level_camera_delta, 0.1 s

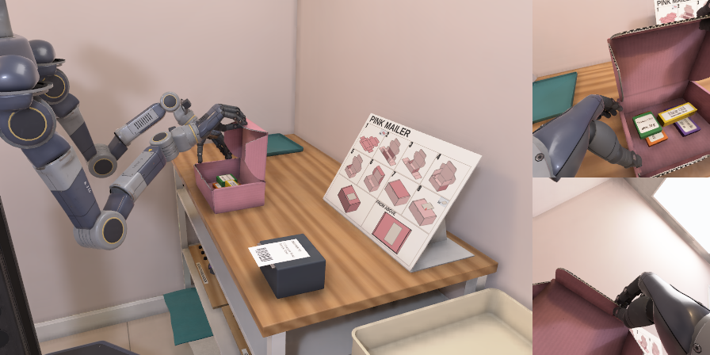R -76 325 1230, 88 31 35, 29 -95 12, 0, tips 16 39 124, 22 51 126, 5 51 124, -13 51 121, -27 52 109. L -176 480 1356, 19 88 -44, -91 -2 -42, 88, tips 19 5 125, 23 -98 126, 4 -97 126, -12 -99 122, -28 -99 105. Base. Camera 1419, 0 38 93, 100 0 0

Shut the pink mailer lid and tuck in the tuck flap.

R502501500500500500500t504535482i497481491m500490494r501496498l500500500 L500513496500500501485t496497500i498501500m500500500r500500500l500500500 B500500500
